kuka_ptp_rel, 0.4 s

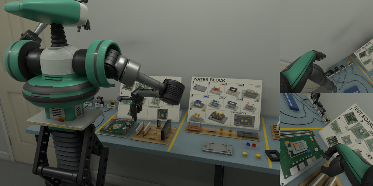R joints 33 58 -66 113 32 -44 33, 412 -157 78, 2 -2 -100, 86 50 1, 25, tips 15 25 124, 24 65 125, 6 65 125, -10 40 66, -21 39 60. L joints 101 37 -54 83 66 -105 36, 531 199 601, 0 0 -100, -100 0 0, 96, tips 15 12 123, 21 -106 124, 4 -106 125, -13 -107 122, -28 -104 102. Torso joints 404. Base. Camera -898 -684 735, 88 33 -33, 33 -94 -5

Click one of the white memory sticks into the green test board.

R: PTP_REL {A1 -7.81, A2 -4.07, A3 5.82, A4 3.66, A5 -17.19, A6 -19.19, A7 29.14}
R: GRIP(20.1)
R: SET_thumb({thumb_x -0.9, thumb_y -3.6, thumb_z 2.6})
R: SET_index({index_x 1.0, index_y 4.9, index_z 1.3})
R: SET_middle({middle_x 0.0, middle_y 4.6, middle_z 2.3})
